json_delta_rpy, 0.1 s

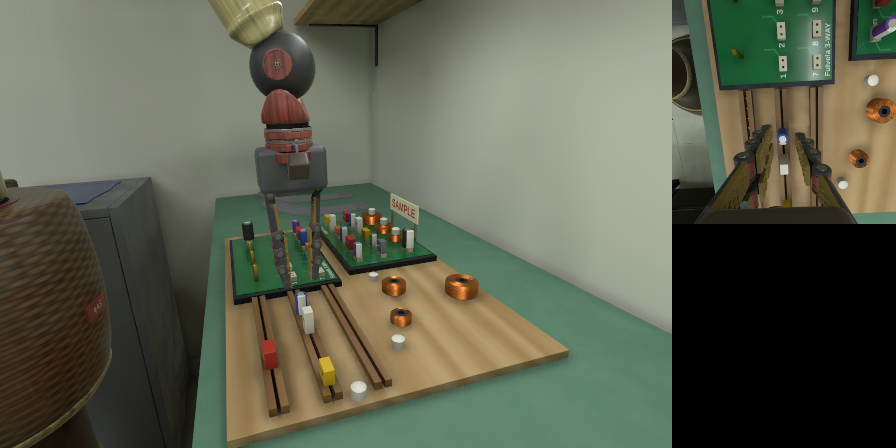R 540 -102 95, 1 1 -100, 100 10 1, 30. Camera 511 -604 325, 16 94 -31, 98 -18 -4

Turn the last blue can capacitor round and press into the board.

{"arm": {"position": {"x": 0.2, "y": -0.6, "z": -0.3}}}
